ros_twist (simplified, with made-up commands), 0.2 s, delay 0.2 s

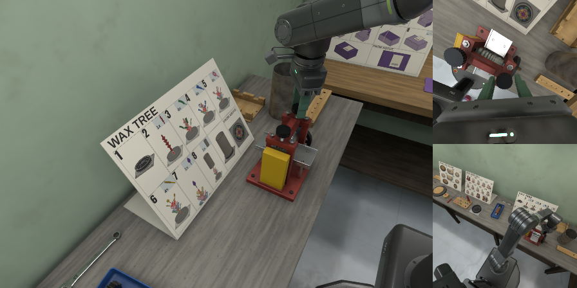R 470 -236 196, 0 1 -100, 56 -83 0, 44. Camera 327 355 626, 42 -59 -69, -84 -54 -5

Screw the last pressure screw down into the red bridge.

twist: {linear: {x: -0.002, y: 0.000, z: 0.063}, angular: {x: 0.00, y: 0.01, z: 0.01}}
gripper: {position: 0.044}
